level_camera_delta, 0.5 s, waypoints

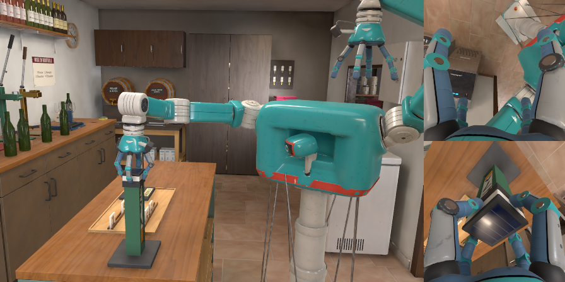R -227 314 983, -2 100 0, -100 -2 7, 42, tips 0 -29 122, 34 0 123, 0 27 122, -34 0 123. L 392 4 908, 0 100 0, -82 0 57, 126, tips 0 73 123, 73 0 123, 0 -73 123, -73 0 123. Base. Camera 574, 0 20 98, 100 -2 0

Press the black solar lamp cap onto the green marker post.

R501496500500500500510t500495500i505500501m500505501r495500501 L501500500 B500500500
